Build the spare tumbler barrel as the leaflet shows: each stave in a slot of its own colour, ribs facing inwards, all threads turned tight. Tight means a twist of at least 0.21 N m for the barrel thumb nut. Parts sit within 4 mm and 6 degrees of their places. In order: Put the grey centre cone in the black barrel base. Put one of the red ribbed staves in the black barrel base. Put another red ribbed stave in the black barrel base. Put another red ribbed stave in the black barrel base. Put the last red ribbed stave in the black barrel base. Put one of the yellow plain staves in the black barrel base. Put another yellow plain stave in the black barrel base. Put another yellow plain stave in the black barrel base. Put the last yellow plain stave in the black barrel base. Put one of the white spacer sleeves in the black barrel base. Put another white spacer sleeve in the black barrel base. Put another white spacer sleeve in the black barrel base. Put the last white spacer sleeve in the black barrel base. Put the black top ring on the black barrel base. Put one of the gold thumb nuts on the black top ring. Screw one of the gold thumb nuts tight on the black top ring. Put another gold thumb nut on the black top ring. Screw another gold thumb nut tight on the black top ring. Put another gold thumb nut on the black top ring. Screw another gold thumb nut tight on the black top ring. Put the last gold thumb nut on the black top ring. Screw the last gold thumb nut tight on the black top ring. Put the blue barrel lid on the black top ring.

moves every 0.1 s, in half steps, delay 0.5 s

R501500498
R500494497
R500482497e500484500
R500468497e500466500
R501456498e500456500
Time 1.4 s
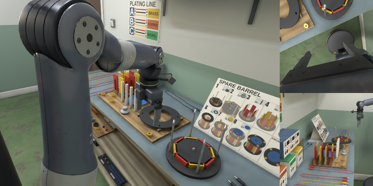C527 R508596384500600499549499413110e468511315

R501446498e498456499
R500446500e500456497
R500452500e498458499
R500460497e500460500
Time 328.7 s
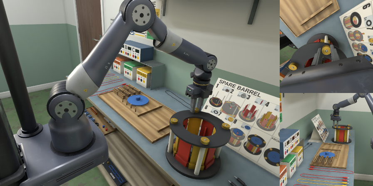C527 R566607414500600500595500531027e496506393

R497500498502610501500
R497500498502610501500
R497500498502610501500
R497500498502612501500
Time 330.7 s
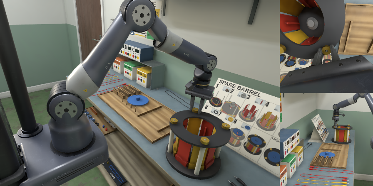C527 R566608414500600499423500564027e496506393

R498498499501492498500
R498498499501452498500
R498498499500410500500
R500498500500390500500
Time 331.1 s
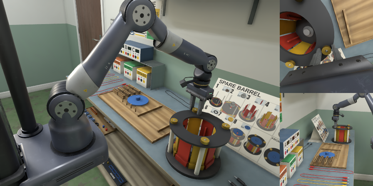C527 R566608414500600499451500587036e496506393

R500498500500386500500
R498498499500386500500
R498498499500388500500
R498498499500388500500
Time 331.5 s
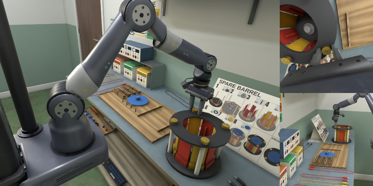C527 R565608414500600500431500573036e496506393

R498500499500386500500
R498500499500386500500
R498498499500386500500
R498498499500386500500
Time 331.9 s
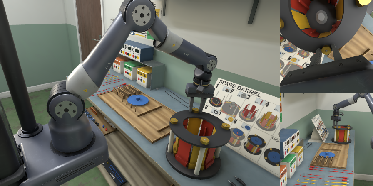C527 R566608414500600500400500497036e496506393

R498498499501388498500
R498500499501388498500
R498498499498386499500
R498498499498386499500
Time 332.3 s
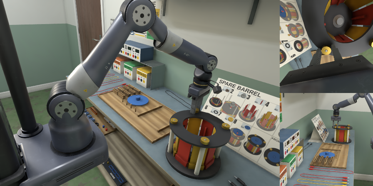C527 R566608414499600500437499423036e496507393

R498498499500386500500
R498500499500386500500
R498500499500392500500
R498498499500416500500
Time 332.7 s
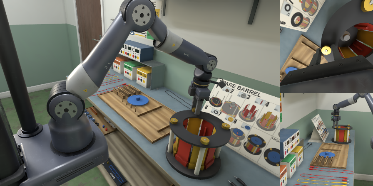C527 R566608414500600500516500401036e496506393

R498498499500444500464
R498498499498472499500
hold
R498498499500498500500
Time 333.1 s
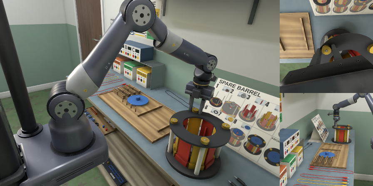C527 R566608414500600500585500447036e496506393

hold
hold
R498500499500542500500
R498500499503584500500
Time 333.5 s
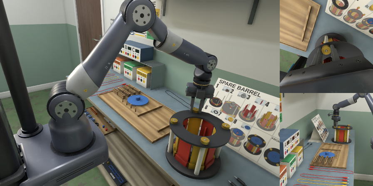C527 R566608414500600499598500480027e496506393

R498500499503598500500
R498500499500598500500
R498500499500598500500
R498500499500598500500
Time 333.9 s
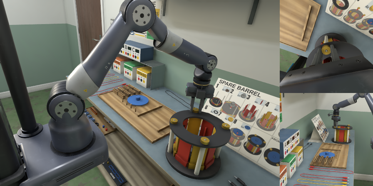C527 R566608414500600499597500477027e496507393

R498500499502598501500
R498500499502600501500
R497500498502598501500
R497500498502594501500
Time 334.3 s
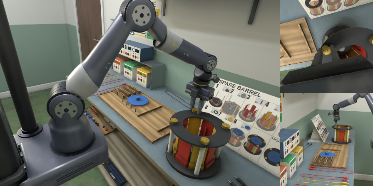C527 R566608414500600500558500419027e496506393

R497500498502574501500
R497500498502552501500
R497500498502540501500
R497500498502538501500
